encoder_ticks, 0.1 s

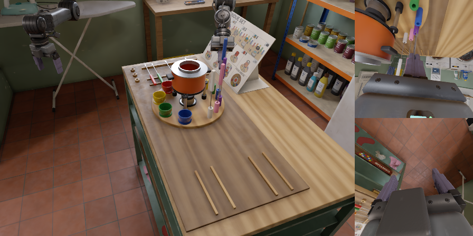R joints 25 -6 -14 79 1 -105 15, 554 -106 124, 0 0 -100, 0 -100 0, 94. L joints 52 102 -95 100 -1 -8 99, 410 672 193, 70 19 -69, -26 97 0, 2. Torso joints 578. Base. Camera 1387 778 735, -72 -22 -65, -30 95 0
2333,1974,1888,2947,2057,855,2215,94,2637,3213,963,3180,2039,1956,3178,2,578,0,0,2048

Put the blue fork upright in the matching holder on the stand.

2333,1974,1888,2947,2057,855,2215,94,2635,3208,960,3177,2043,1955,3178,0,578,0,0,2048
